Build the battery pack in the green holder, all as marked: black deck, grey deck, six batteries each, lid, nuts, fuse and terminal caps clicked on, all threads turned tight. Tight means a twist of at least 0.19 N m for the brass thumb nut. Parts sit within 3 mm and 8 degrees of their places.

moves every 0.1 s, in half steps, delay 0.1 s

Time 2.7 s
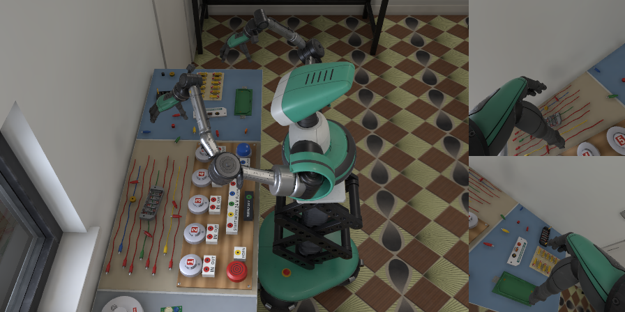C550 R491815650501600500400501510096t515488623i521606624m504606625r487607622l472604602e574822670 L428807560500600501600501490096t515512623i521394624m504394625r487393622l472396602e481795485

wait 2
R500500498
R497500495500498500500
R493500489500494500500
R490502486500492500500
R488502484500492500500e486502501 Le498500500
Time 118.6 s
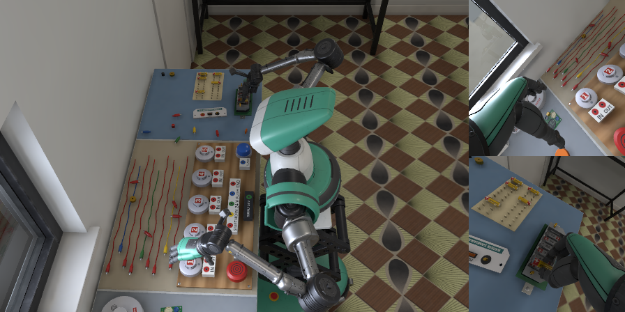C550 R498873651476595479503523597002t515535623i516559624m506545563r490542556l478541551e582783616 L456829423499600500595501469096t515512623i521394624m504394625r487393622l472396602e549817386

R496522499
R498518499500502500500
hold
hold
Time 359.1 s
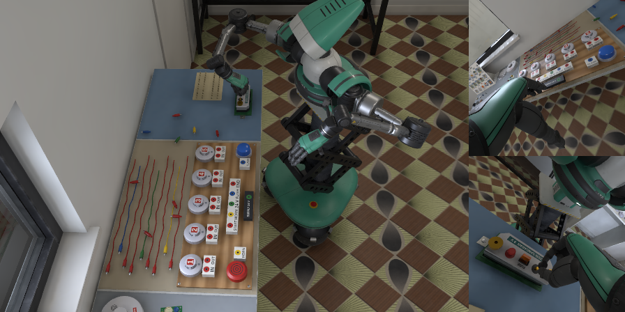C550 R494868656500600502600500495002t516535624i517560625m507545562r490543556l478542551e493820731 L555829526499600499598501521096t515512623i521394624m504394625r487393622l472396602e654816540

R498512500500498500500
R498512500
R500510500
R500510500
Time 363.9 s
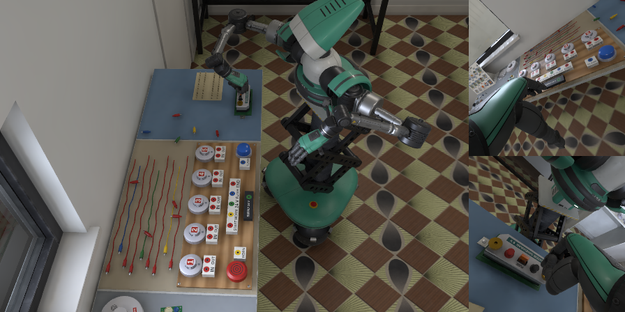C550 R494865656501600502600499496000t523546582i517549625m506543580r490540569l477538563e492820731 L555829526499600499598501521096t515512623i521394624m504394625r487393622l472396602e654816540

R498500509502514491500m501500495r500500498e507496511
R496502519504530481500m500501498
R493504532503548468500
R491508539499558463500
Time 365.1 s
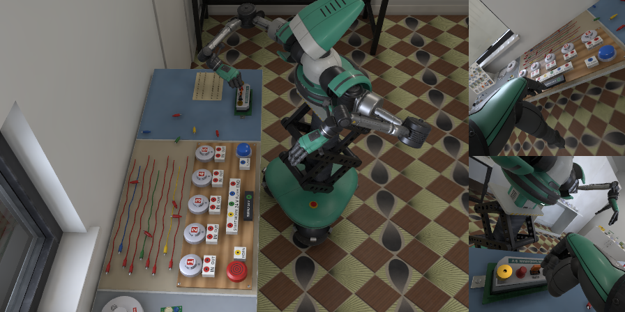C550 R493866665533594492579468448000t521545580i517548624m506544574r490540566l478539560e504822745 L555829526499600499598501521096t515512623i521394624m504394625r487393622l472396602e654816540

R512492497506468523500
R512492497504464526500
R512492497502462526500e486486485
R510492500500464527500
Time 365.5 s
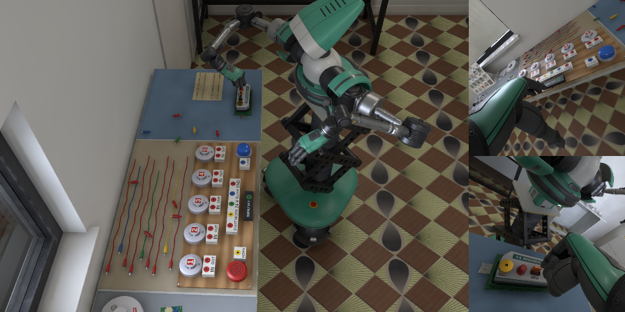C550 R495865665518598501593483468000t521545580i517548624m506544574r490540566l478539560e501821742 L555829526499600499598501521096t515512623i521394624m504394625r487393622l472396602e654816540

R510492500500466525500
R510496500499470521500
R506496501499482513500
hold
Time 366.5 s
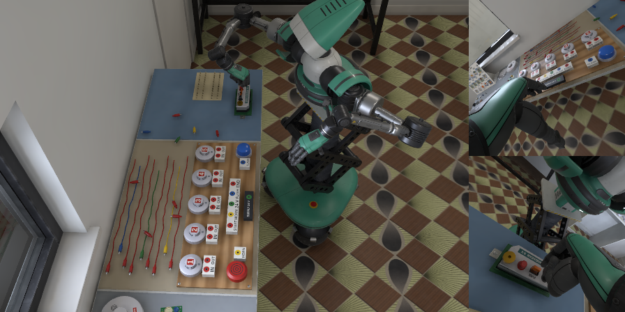C550 R496864665500600502600500491000t521545585i516553626m506544574r490540566l478539560e499819740 L555829526499600499598501521096t515512623i521394624m504394625r487393622l472396602e655816541

Rt496447525i500541495
Rt498461507
Rt499481498
Rt499493498
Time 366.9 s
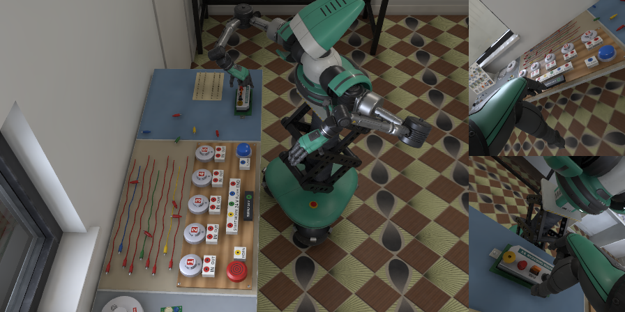C550 R496864665500600502600500491062t516495625i515600625m506544574r490540566l478539560e499819740 L555829526499600499598501521096t515512623i521394624m504394625r487393622l472396602e655816541

hold
hold
R500502500t500509501i500497500
R500504500t500515501i500491500
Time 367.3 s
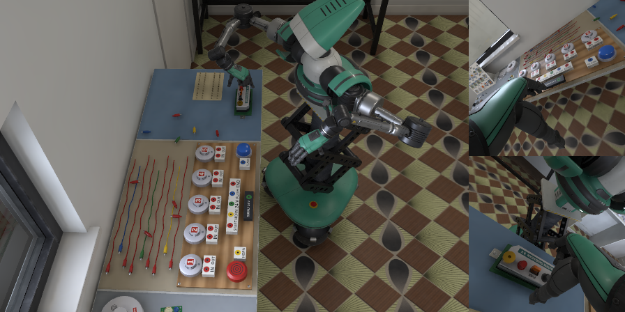C550 R496864665500600502600500491069t515488623i515601625m506544574r490540566l479539560e499819740 L555829526499600499598501521096t515512623i521394624m504394625r487393622l472396602e655816541

R500504500t500516501i500490500
R500502500t500514500
R500502500t500514500i500493499
R500504500t500514500i500489500
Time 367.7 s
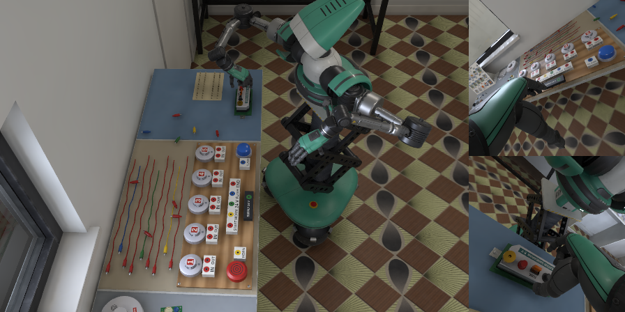C550 R496865665500600502600500491045t515507624i515590626m506544574r490540566l479539560e499819740 L555829526499600499598501521096t515512623i521394624m504394625r487393622l472396602e655816541

R500504502t500513500i500488500
R500504502t500510500i500488500
Rt500508500i500488500
R502504500t500507500i500488500
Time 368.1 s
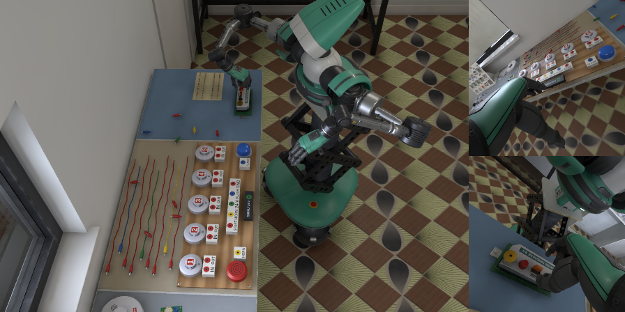C550 R496866666500600502600500491023t515522624i515576625m506544574r490540566l479539560e499819740 L555829526499600499598501521096t515512623i521394624m504394625r487393622l472396602e655816541

Rt500498500i500498500
R500504500t501505499i501493499m500500499r500500499l500501499
Rt500502500i500495500m501500500r500500499l500501500
R500504500i499495500r499500500
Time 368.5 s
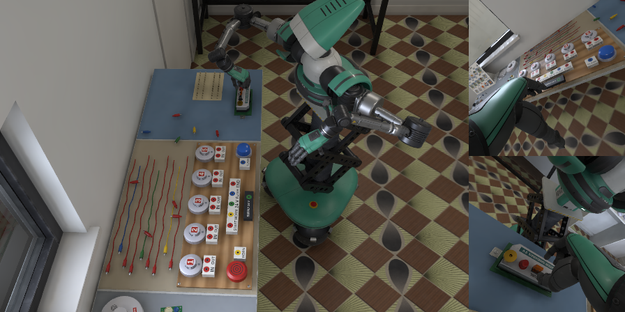C550 R496866665500600502600500491015t515526624i516567625m506544574r490540566l478539559e499820740 L555829526499600499598501521096t515512623i521394624m504394625r487393622l472396602e655816541

Rt500502500i499498500m500500501r500500501
R500504500t500504500i500495499m499500500r500501500l501500500
Rt501511498i502489497m499500497r500500497l501500498
R500504500t500499500i500499500m499500500r500500499l501500500
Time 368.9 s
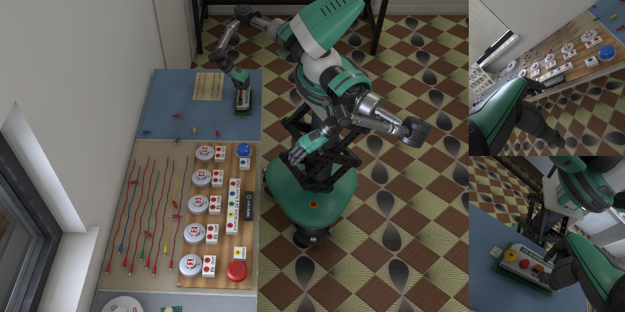C550 R496867665500600502600500491008t515530624i515562625m506544574r490541566l479539560e499820740 L555829526499600499598501521096t515512623i521394624m504394625r487393622l472396602e655816541

Rt500498501i500504501m500500501r500500501
R500504500i499507502
Rr500500501
R500504500
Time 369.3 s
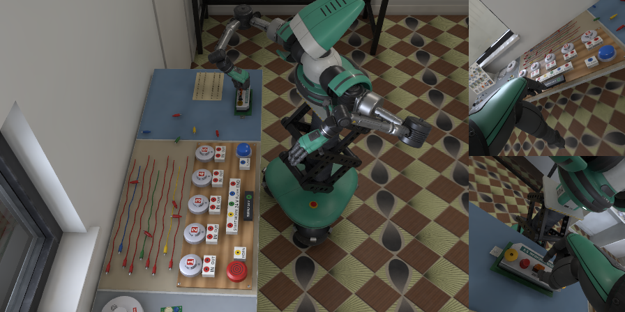C550 R496868665500600502600500491009t515530625i516563625m506544574r490540566l479539560e499820740 L555829526499600499598501521096t515512623i521394624m504394625r487393622l472396602e655816541

hold
hold
hold
R500510502
R500520502
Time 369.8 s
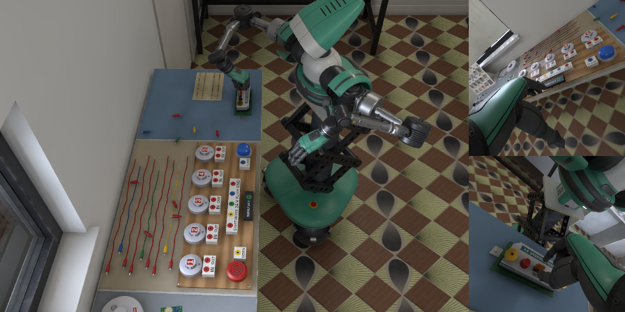C550 R496868665500600502600500491009t515529625i516563626m506544575r490540566l479539560e499820740 L555829526499600499598501521096t515512623i521394624m504394625r487393622l472396602e655816541

R500516502
R500506502
hold
hold
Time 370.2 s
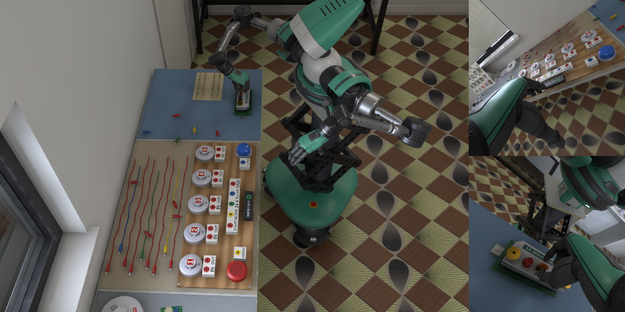C550 R496871666500600502600500491009t515529625i516563626m506544575r490540566l479539560e499821740 L555829526499600499598501521096t515512623i521394624m504394625r487393622l472396602e655816541

Rt500505500i500496500
Rt500507500i500494500
Rt500507500
Rt500506500i501494500
Rt500506500i501494500
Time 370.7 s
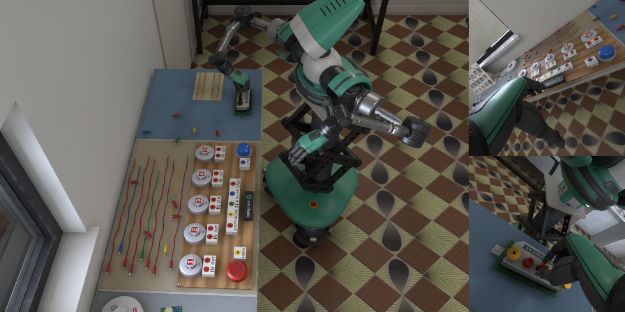C550 R496871666500600502600500491001t515535625i516558626m506544575r490540566l479539560e499821740 L555829526499600499598501521096t515512623i521394624m504394625r487393622l472396602e655816541

Rt500506500i501494500
Rt500504498i501495498
Rt501511495i502489495m500500497r500500498l500500498
Rt502517492i503483492r500500497
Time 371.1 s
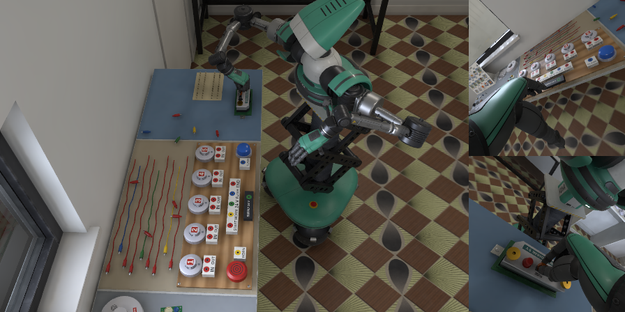C550 R496871666500600502600500491000t515538626i516556627m506544574r490540566l479539560e499821740 L555829526499600499598501521096t515512623i521394624m504394625r487393622l472396602e655816541

Rt502518493i503483493m500500497l500500497
Rm500500497r500500497
R500498500m500500497r500500497l501500498
R500496500m500500497l501501498
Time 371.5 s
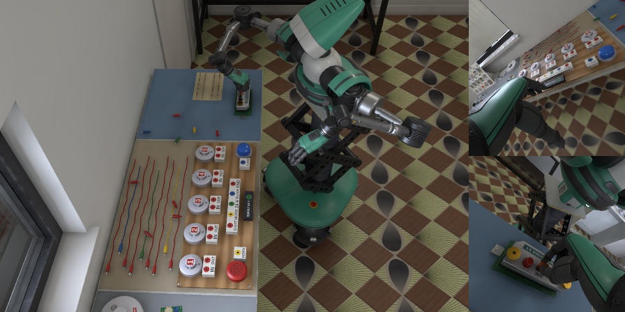C550 R496871666500600502600500491000t515540624i519555626m506544571r490540563l479540557e499821740 L555829526499600499598501521096t515512623i521394624m504394625r487393622l472396602e655816541

R500494500t503516494i500483492m500500497r500500497l501501498
R500494500
R497496497500496500500t504516494m500500497r500501497l500500498
R493498496
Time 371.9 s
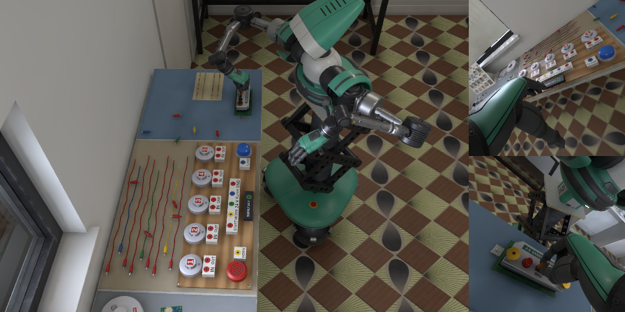C550 R496870666500600502600500491000t515540624i521554626m506544567r490540560l479540554e499821740 L555829526499600499598501521096t515512623i521394624m504394625r487393622l472396602e655816541

R495500495500496500500t505516494m500500497r500501497l500500498
R498500499
hold
Rt505516494i498483493m500501499r499501499l500501499
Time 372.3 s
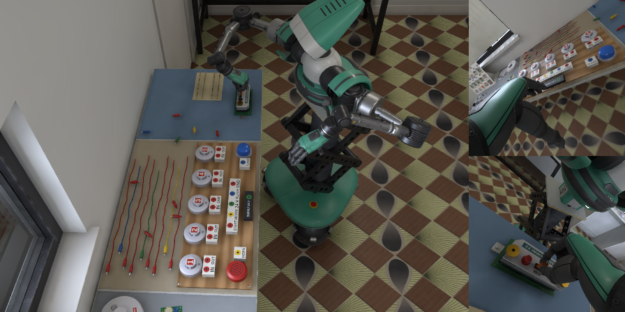C550 R495870665500600502600500494000t515540624i521554626m506544564r490541557l479540552e498821739 L555829526499600499598501521096t515512623i521394624m504394625r487393622l472396602e655816541

R500498500500502500500
R498500500499514496500t506517494r499502499
R498500500499526494500i503484493
R499500502498534492500
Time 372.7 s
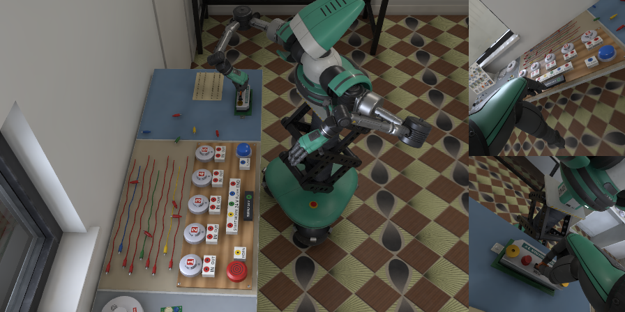C550 R495870665501600502599499490000t517540624i516555626m506545563r490542556l478541551e498821739 L555829526499600499598501521096t515512623i521394624m504394625r487393622l472396602e655816541

R498500500498534492500
R496500501498534490500
R496500501496534491500t502516493i503483493
R497500503496534493500
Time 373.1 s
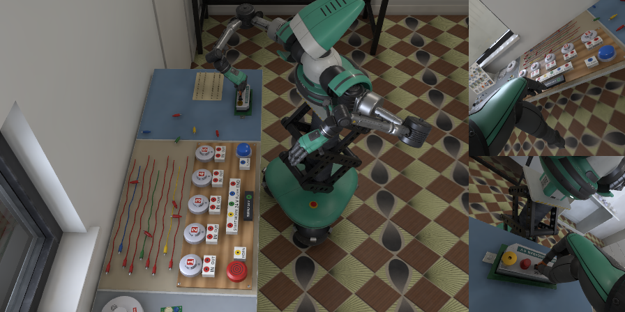C550 R495870665507600500594493466000t518540624i516555625m506545563r490543556l478542551e502822744 L555829526499600499598501521096t515512623i521394624m504394625r487393622l472396602e655816541

R499500502497530495500
R500500502497518497500
R500500500
R500500498500502500500t501516494
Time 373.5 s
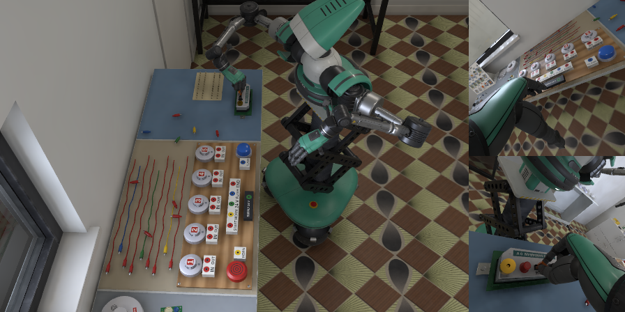C550 R494870665511599495585488448000t518540624i516555625m506545563r490543556l478542551e507822748 L555829526499600499598501521096t515512623i521394624m504394625r487393622l472396602e655816541

hold
hold
R500498502500486502500t501515495i503485494
R502498501503472505500t500512496i502487495
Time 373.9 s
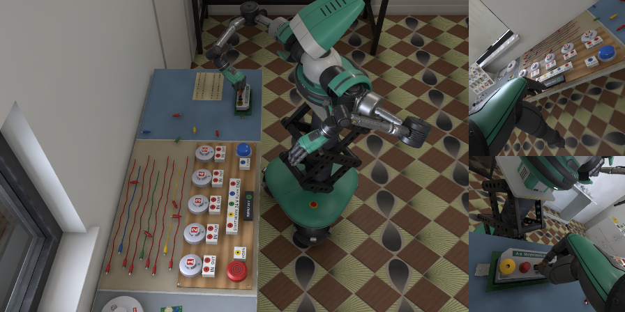C550 R494871665511599495584488448000t518540624i516555625m506545563r490543556l478542551e507822748 L555829526499600499598501521096t515512623i521394624m504394625r487393622l472396602e655816541

R502498500504466507500t500510497i502489496
R502498500504466507500t500509497i501490497e476492477
R502496501504466507500t500508497i501491497
R502496501504466509500t500507497i501492497
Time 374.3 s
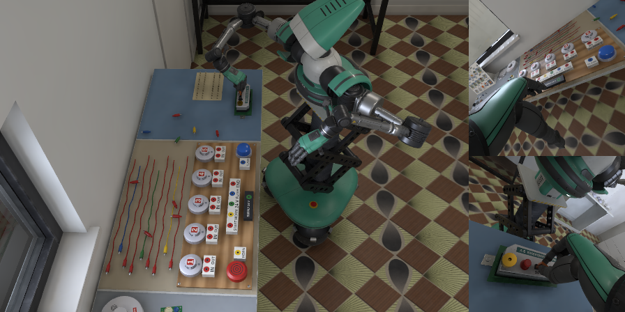C550 R494870665507600499594493467000t517539624i516555626m506545563r490543556l478542551e502821744 L555829526499600499598501521096t515512623i521394624m504394625r487393622l472396602e655816541

R504496501502466508500t500507498r500500501
R504498501502470508500t500507498i501493498m500500501
R502500500501480504500i501494498l500500501
R500500500500492502500t501507498m500500502r500499501
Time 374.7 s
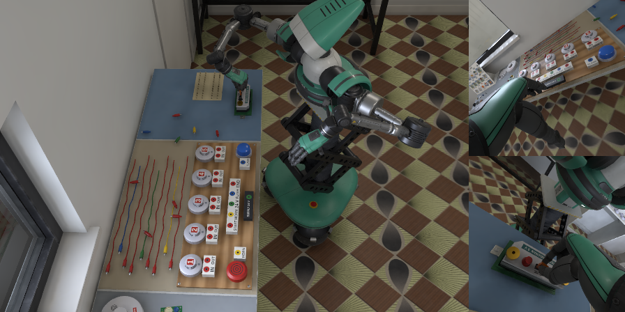C550 R495870666501600502600499490000t516538624i516555625m506545563r490543556l478542551e499820740 L555829526499600499598501521096t515512623i521394624m504394625r487393622l472396602e654816540

Rt501506498
hold
Rm500499501r500500501l501499501
R500502498501496498500
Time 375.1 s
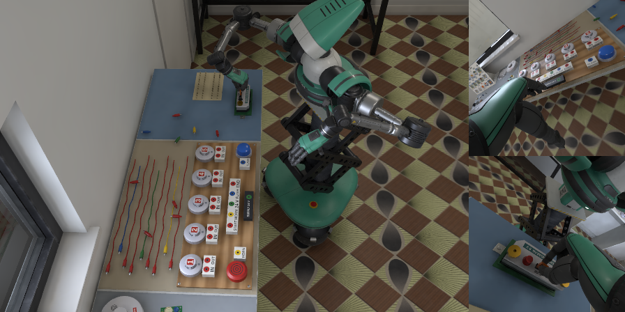C550 R495870666500600502600500494000t516538624i516555626m506545565r490542557l478541552e498820739 L555829526499600499598501521096t515512623i521394624m504394625r487393622l472396602e654816540

R501504496501490496500
R501506496501488496500
R501506496501488496500
R500508498
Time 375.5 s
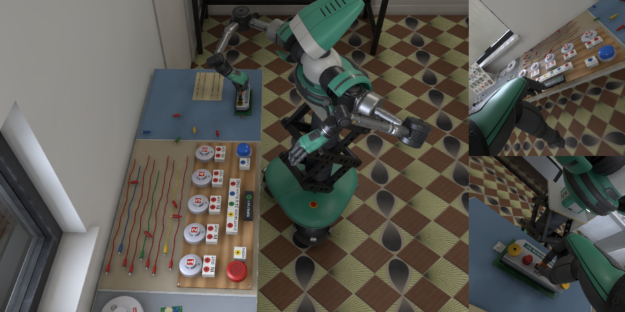C550 R495871665502600503600498499000t516538624i516555626m506544566r490542558l478540553e497821737 L555829526499600499598501521096t515512623i521394624m504394625r487393622l472396602e654816540

R500510500
R500510502
hold
R500502500
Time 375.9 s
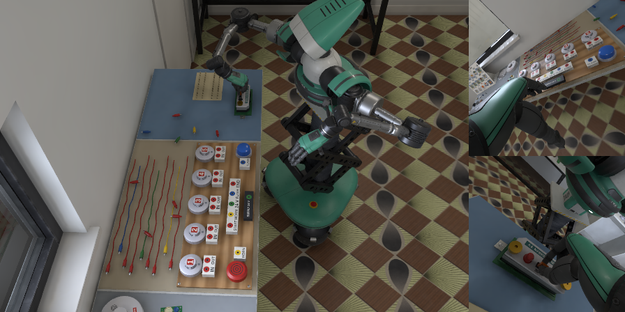C550 R495872665504600503600496502000t516538624i516555626m506544566r490542558l478540553e496822736 L555829526499600499598501521096t515512623i521394624m504394625r487393622l472396602e654816540

Rt500506498
hold
Rt500504499i501496499
Rt500501500i500499500
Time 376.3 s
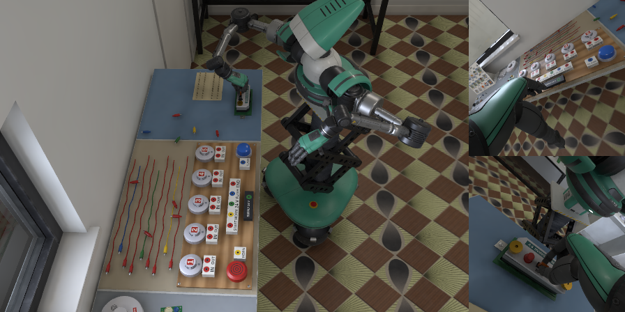C550 R495873665504600503600496502000t516538624i516555626m506544566r490542558l478540553e496822736 L555829526499600499598501521096t515512623i521394624m504394625r487393622l472396602e654816540

Rt500499500i500501500
Rt500499500
Rt500498500i499502500
Rt500497500i499503500
Rt500495500i499506500m500500502r500499502l500500501
